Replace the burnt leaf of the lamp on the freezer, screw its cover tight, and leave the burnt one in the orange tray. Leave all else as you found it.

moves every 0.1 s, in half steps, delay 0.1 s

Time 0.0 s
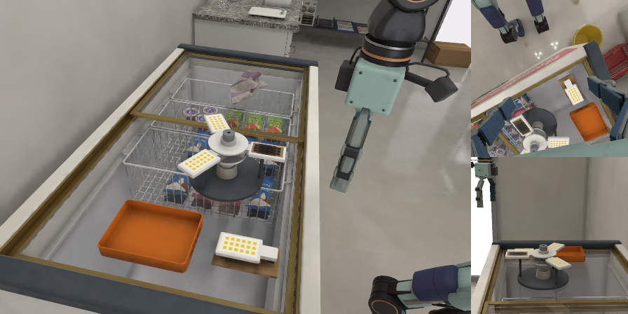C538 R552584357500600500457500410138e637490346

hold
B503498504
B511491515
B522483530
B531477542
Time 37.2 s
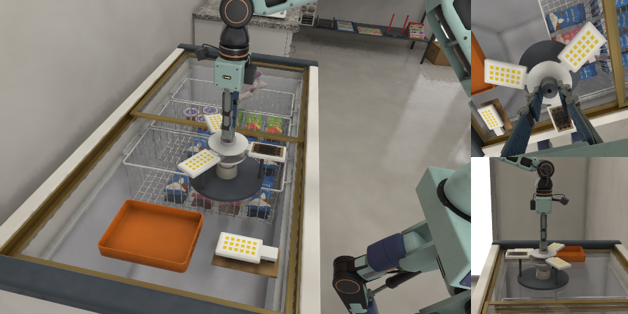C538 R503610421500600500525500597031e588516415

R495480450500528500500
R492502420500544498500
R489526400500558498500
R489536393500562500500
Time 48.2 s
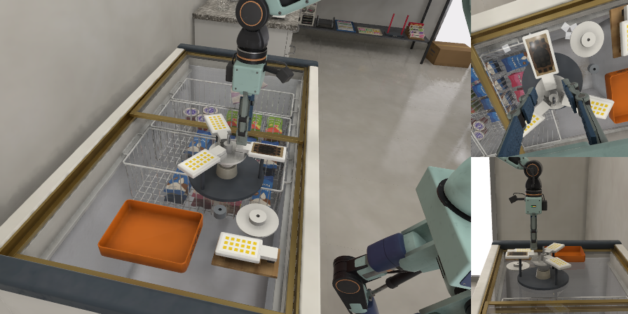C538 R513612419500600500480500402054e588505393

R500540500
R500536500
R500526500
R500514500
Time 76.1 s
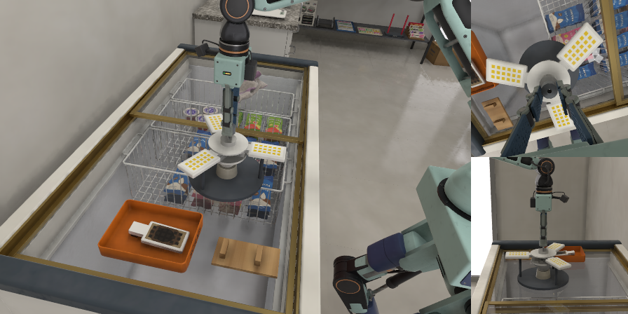C538 R503608421500600501525499597031e589518418

R500504500
R498508500
R498510500
R500510500
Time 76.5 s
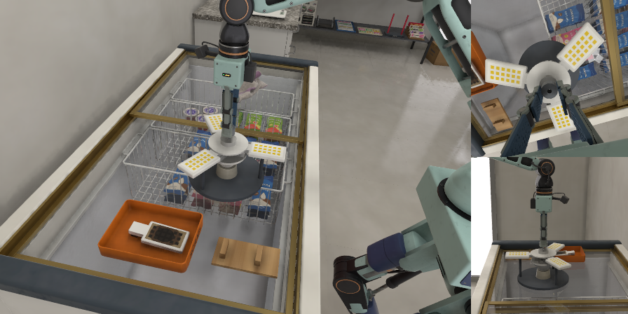C538 R503610421500600500526499597031e588518418

R500512500
R500500500
hold
hold
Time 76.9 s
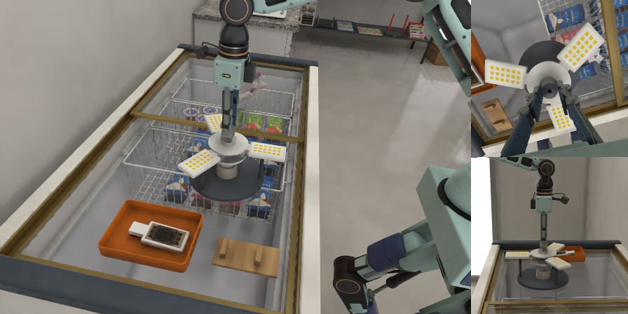C538 R503610421500600500526500597031e588518418

hold
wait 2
R500498500
R500496500
R500496500
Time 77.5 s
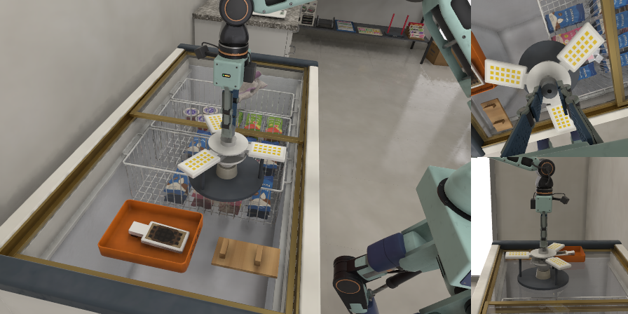C538 R503610421500600500526499597031e588518418

hold
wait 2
R500502498
R499504496499500502500
R501506498
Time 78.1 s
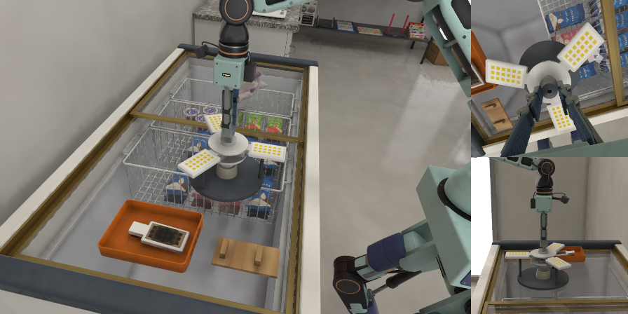C538 R503610421500600500526500597031e589518418

R502506500
R500508500
R498510500
R500510500
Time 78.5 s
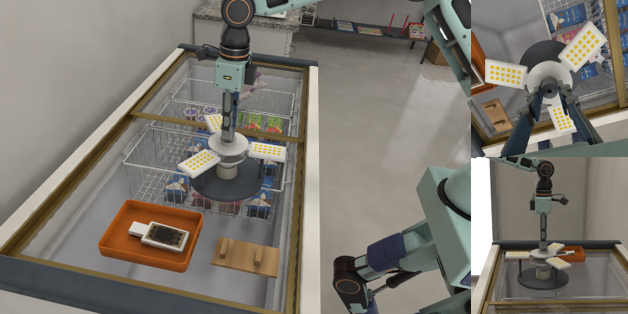C538 R503611421499600500526500597031e589518419

R500506500
hold
hold
R500504500500544500500
R500504500500590500500
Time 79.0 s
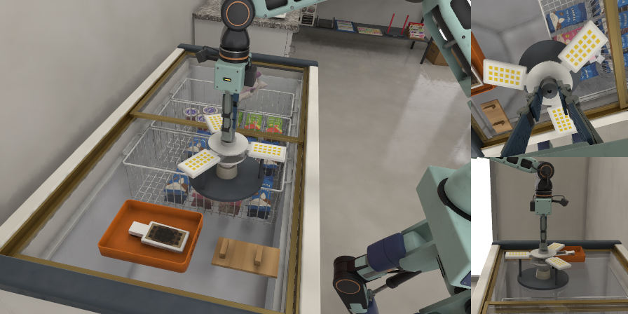C538 R503612421499600500526500597031e588518419

R500504500500606500500
R500504500500606500500
R500504500498606500500
R500504500498608500500
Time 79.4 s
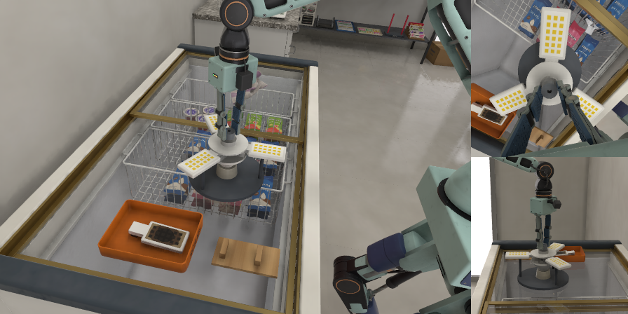C538 R503612421500600500588500547031e587514412

R500502500498610500500
R500502500500608500500
R500502500500606500500
R500502500500606500500
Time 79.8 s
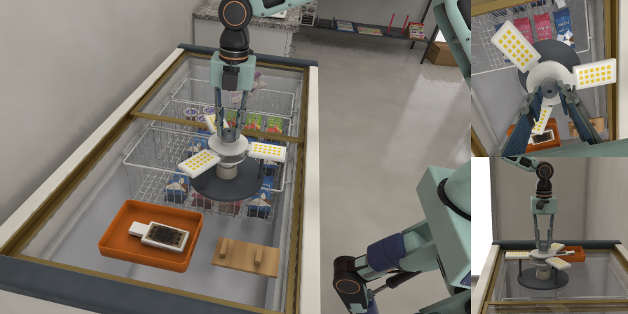C538 R503612421500600500594500466031e585512406

R500502500500606500500
R500502500500606500500
R500502500498606500500e494496483
R500502500498606500500
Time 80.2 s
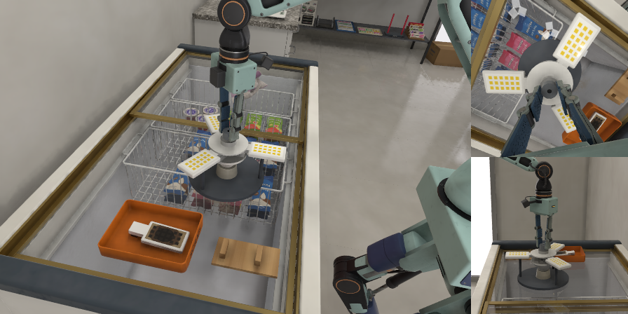C538 R503612421500600500549500413031e584511401

R500502500498606500500
R500502500498606500500
R500502500498606500500
R500502500498606500500
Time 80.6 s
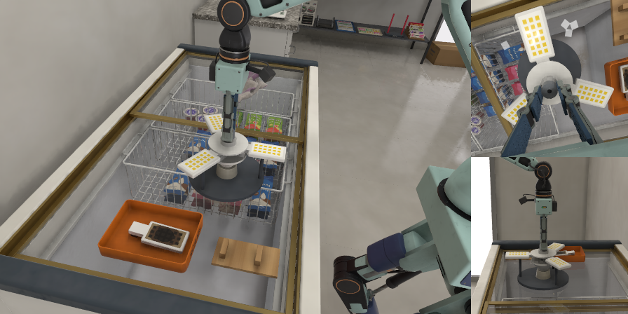C538 R503612421500600501461500408031e582510395

R500502500498606500500
R500502500498606500500
R500502500498606500500
R500502500498606500500
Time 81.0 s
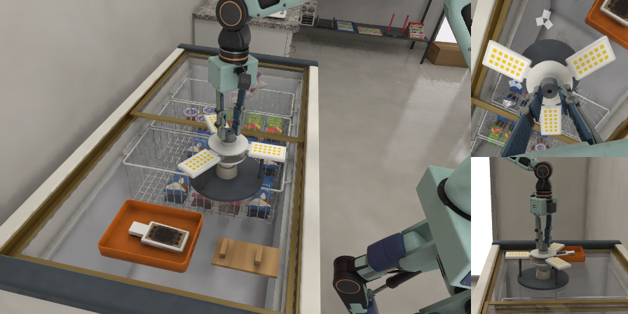C538 R503612421500600501406500465031e579510390

R500502500498606500500
R500502500499606502500
R500502500500608502500
R500502500500606500500
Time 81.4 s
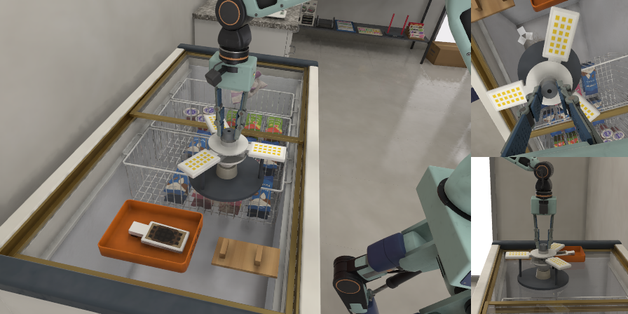C538 R503612421500600500410500544031e577510385

R500502500500606500500e494502483
R500502500500608500500
R500502500498606500500
R500502500498608500500
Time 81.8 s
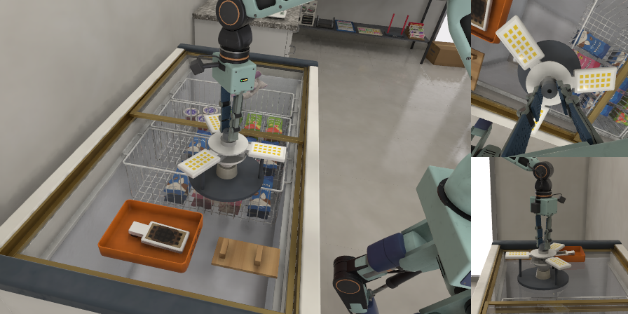C538 R503612421500600500470500595031e576510381

R500502500498608499500
R500502500498600499500
R500502500498562500500
hold
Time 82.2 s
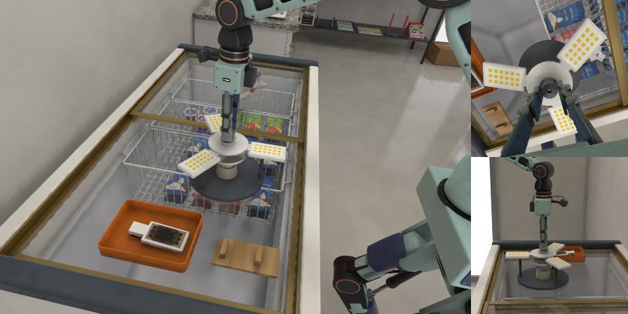C538 R504612421500600500543500590031e574512376

R500502500498502500500
hold
R500502500498500500511
hold
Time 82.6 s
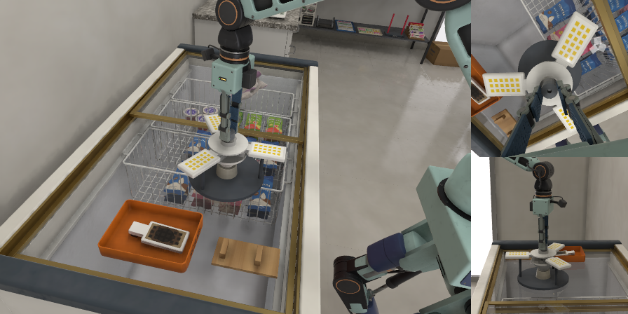C538 R504612421500600501547500588031e573512376

hold
hold
R500500500500492500500
R498500500500454500500
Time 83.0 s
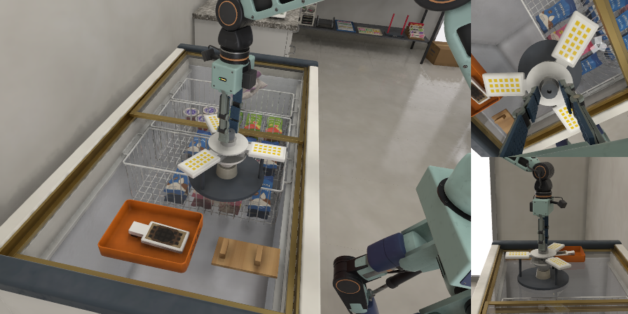C538 R504613421500600500546500589042e573512376

R498500500500414500500
R500498502502398501500
R500498500502392501500
R500500498500392500500
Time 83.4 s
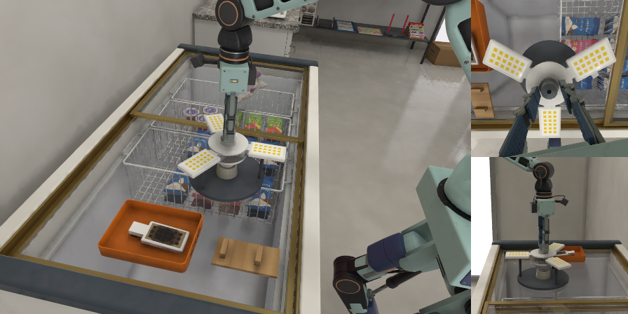C538 R503613421500600500484500599042e575511379

R500500500500396500500
R500500502500394502500
R500498500502394501500
R500500500502396500500
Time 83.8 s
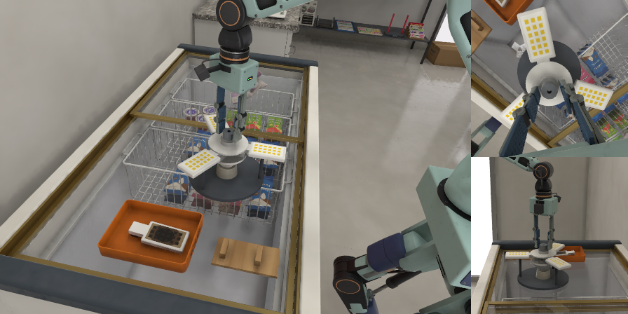C538 R503613421499600500412499548042e578510385

R500500500500394500500
R500500500500392500500
R500500500502394500500
R500500500502392500500
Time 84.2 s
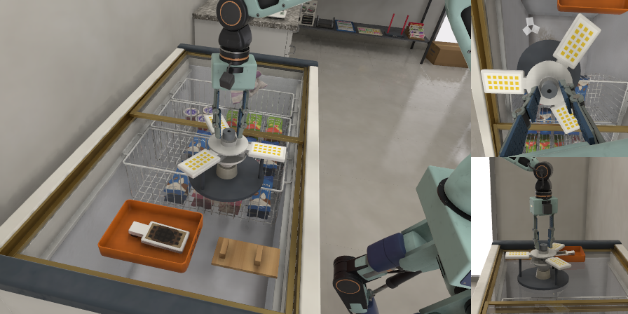C538 R503613421500600500405500468042e580509390

R500500500500396500500
R500500500500394500500
R500500500500392500500
R500500500502392500500e512502530
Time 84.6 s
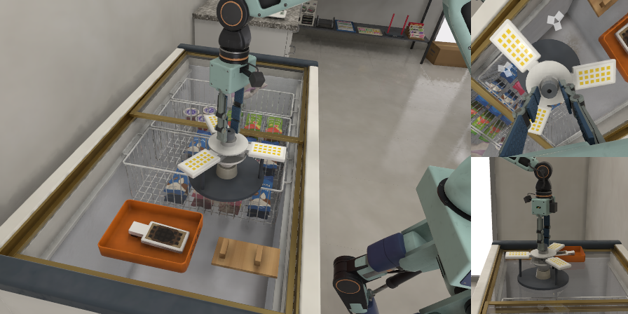C538 R503612421499600500458500409042e581510395

R500500500502396500500
R502500500500394500500
R500500500500394500500
R500500500500392500500
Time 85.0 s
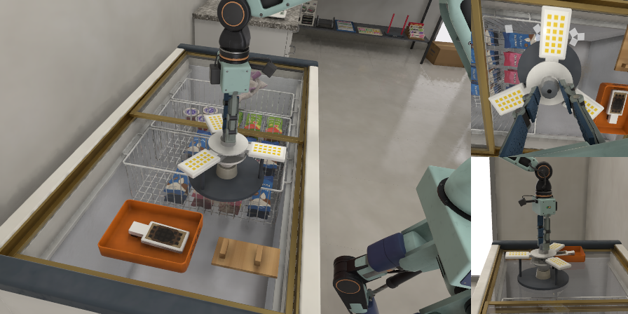C538 R503612421500600500527500404042e583510400

R500500500500394500500
R500500500502394500500
R500500500502396500500
R500500500500394500500
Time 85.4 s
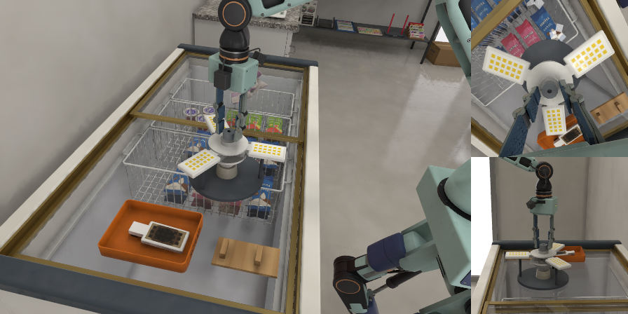C538 R503612421500600500593500463042e585512406

R500500500500394500500
R500500500500394500500
R500500500500394500500
R500500502500394500500
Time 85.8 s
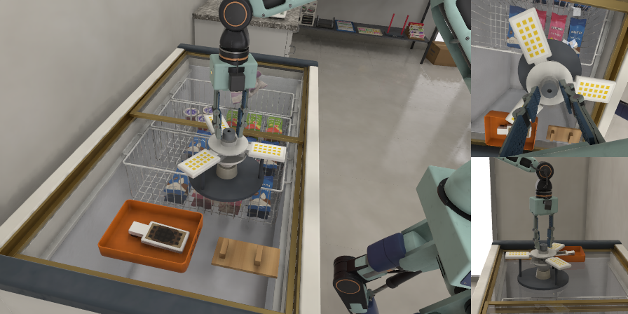C538 R503612421500600500591500542042e587514412

R500500500502394500500e508516531
R500500498502392500500
R500500500500404500500
R500500500500440500500
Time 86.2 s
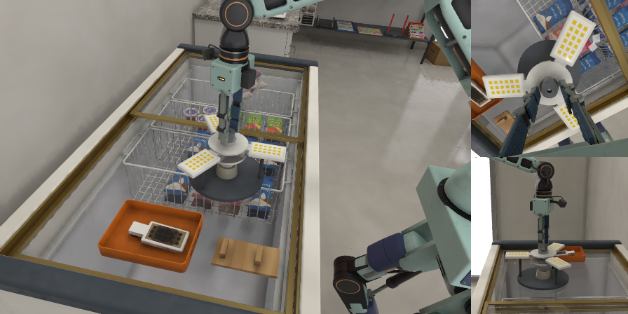C538 R503612421500600500534500594042e588518418

hold
hold
hold
R500500500500500500479
hold
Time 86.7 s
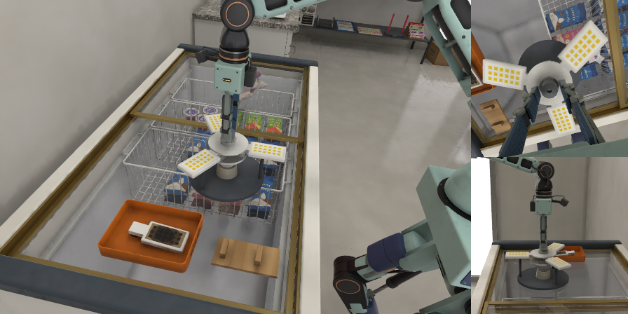C538 R503612421500600500525500597042e588518418

hold
hold
hold
hold
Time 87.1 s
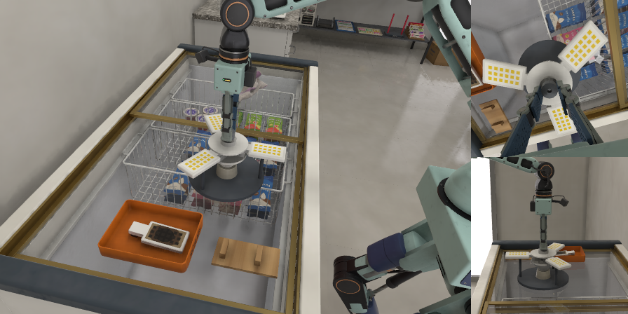C538 R503612421500600500525500597030e588518418

R500500500498508500500
R500500500498546500500
R500500500500586500500
R500500500498602500500
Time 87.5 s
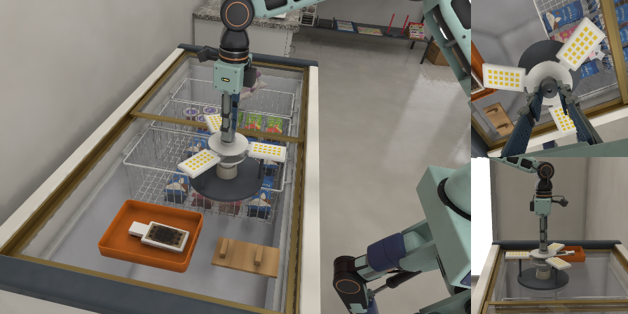C538 R503612421500600500548500588030e587516416

R500500500498604500500
R500500500498606500500
R500500500498606500500
R500500500500608502500
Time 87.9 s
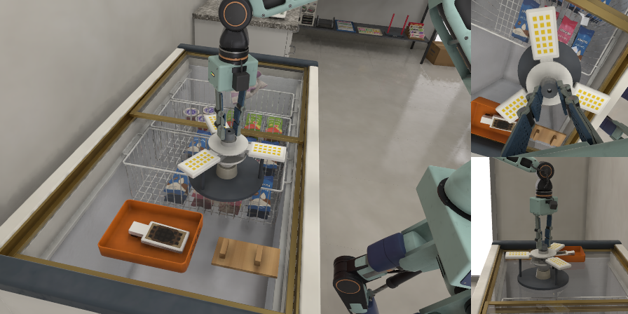C538 R503612421500600500596500527030e586514410

R500500500500608502500
R500500500498606500500
R500500500499608502500
R500500500500608502500
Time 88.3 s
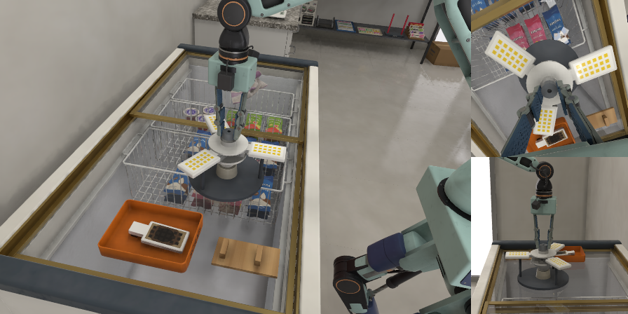C538 R503612421500600499585500448030e584511404

R500500500500606500500
R500500500500604500500
R500500500500606500500e496496483
R500500500500606500500
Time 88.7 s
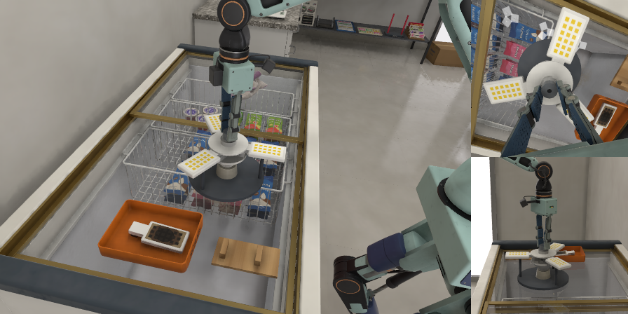C538 R503612421500600500521500402030e583510399

R500500500500604500500
R500500500498608500500
R500500500498608500500
R500500500498604500500
